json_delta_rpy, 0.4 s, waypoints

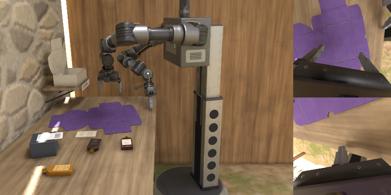R 250 -57 34, 0 42 -91, -1 -91 -42, 0. L 512 -8 180, -9 -30 -95, -88 46 -7, 110. Base. Camera 654 1681 617, -20 -94 -28, -98 22 -2

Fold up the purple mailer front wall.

{"right": {"position": {"x": 0.5, "y": -0.1, "z": 0.2}}, "left": {"position": {"x": 84.6, "y": 10.4, "z": -105.6}, "rotation": {"roll": -4.4, "pitch": 6.2, "yaw": 25.2}}}
